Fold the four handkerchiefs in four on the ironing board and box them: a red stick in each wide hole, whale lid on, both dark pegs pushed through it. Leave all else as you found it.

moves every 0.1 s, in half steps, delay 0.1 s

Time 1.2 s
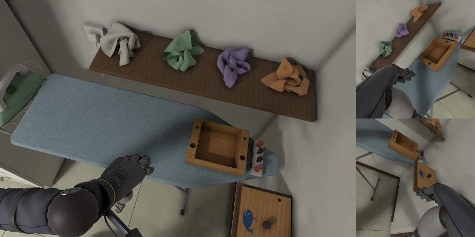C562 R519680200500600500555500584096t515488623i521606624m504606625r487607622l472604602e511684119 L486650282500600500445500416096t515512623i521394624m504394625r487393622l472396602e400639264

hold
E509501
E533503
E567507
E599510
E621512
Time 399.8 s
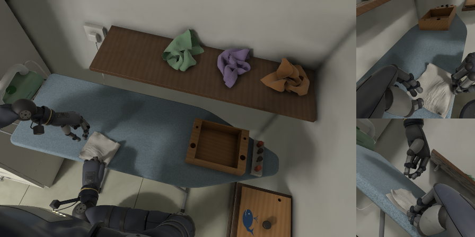C562 R436734322499582557498443582000t515540622i523545624m505541622r490542556l478542551e516693261 L420718344520592468415500447008t515465625i524442625m507442626r490460566l479461560e325658305

L455462521494500496500e476464498
L459468517495500498500
L469478514495500498500
L482488509
hold
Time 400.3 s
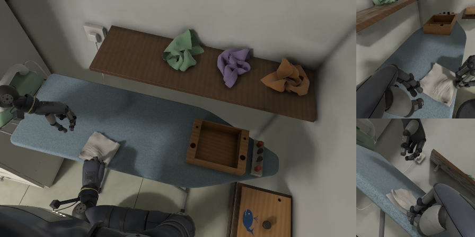C562 R436734322499582557498443582000t515540622i523545624m505541622r490543556l478542551e516692261 L411710349523590464415500447008t515465625i524442625m507442625r490460566l479461560e320651304

hold
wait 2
R499500496
R498498494504502500500
R499498492509502501500
R498496490509500501500
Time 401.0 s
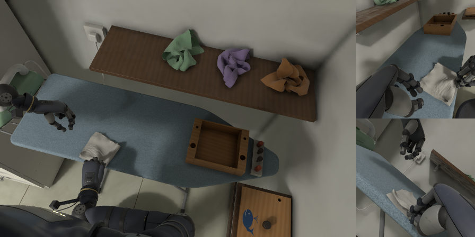C562 R436733321499581559499441581000t516541622i524546624m505539621r490543556l478542551e515693260 L411710349523590464415500447008t515465625i524442625m507442625r490460566l479461560e320651304

R498494488511500500500
R498494490515500501500
R499494492515500501500
R499492492515500501500e497500503
R497490493515500501500
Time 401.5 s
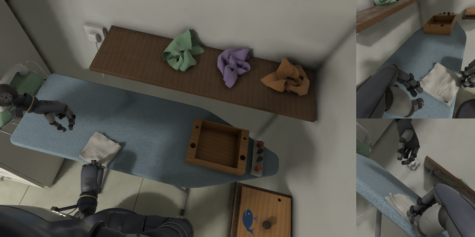C562 R436732319499573568499432573000t516541622i524546624m505539621r490543556l478542551e515693259 L411710349523590464415500447008t515465625i524442625m507442625r490460566l479461560e320651304

R498490494517500500500i496490494m500498496
R500490494515500501500
R500490496515500501500i496489494
R500490496513500501500t502517492i497488494m500497498r500501499l500500499
R499492496511500500500t501508496i499492496m500501500r500501498l500501498
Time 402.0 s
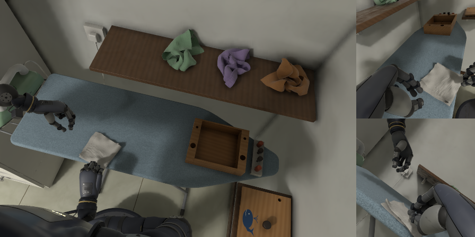C562 R435728318498562578499422562000t515544621i522550625m505541620r490543556l478542551e513694258 L411710349523590464415500447008t515465625i524442625m507442625r490460566l479461560e320651304

R499494498508500499500t500499500i501496499m500505503
R500494500506500500500t499493501i502499500m500507504
Rt499493501i501500500r500499502l501499502
Rr500498504l501498504
Rr500498505l501498504
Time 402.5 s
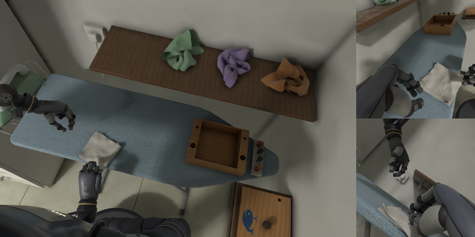C562 R435727318498558582499418558000t516538622i524550625m505548624r490543555l478542550e513694258 L411710349523590464415500447008t515465625i524442625m507442625r490460566l479461560e320651304

Rt500509497i498495498m500496497l501499503
Rt499497502i500501501m501502501r500498508l500498507
Rt499497502
Rt500498503l500499505
Rt500502501
